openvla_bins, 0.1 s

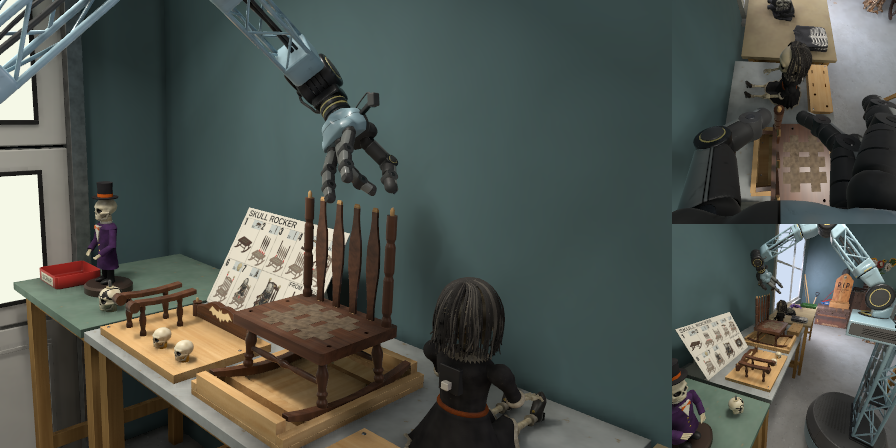R 83 -77 1195, 44 82 -38, -74 8 -67, 33, tips 0 -29 175, 30 107 170, 0 27 178, -30 107 170. Camera 589, 4 -98 -21

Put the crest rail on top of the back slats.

110 124 133 130 127 129 73 128 128 128 128 130 126 128 128 128 128 131 125
